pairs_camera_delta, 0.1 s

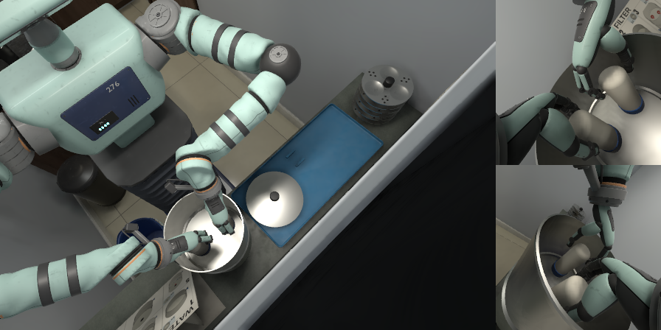R -140 204 715, 7 37 93, 92 -38 8, 53, tips 13 6 105, 18 72 106, 3 73 106. L -70 144 732, 7 36 93, -49 -80 35, 53, tips 13 -7 105, 17 -72 106, 3 -72 105. Base. Camera 989, -7 -36 -93

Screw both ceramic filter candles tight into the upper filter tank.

R: position x=-2 y=+0 z=+1 rotation rx=-1.5 ry=-7.8 rz=-20.0 grip=+1 thumb thumb_x=+0 thumb_y=+0 thumb_z=+0 index index_x=+0 index_y=+0 index_z=+0 middle middle_x=+0 middle_y=+0 middle_z=+0 | L: position x=-1 y=+1 z=+0 rotation rx=-1.2 ry=-7.5 rz=-20.1 thumb thumb_x=+0 thumb_y=+0 thumb_z=+0 index index_x=+1 index_y=+0 index_z=+0 middle middle_x=+0 middle_y=+0 middle_z=+1 | base forward=+0 left=+0 turn_left=+0.0
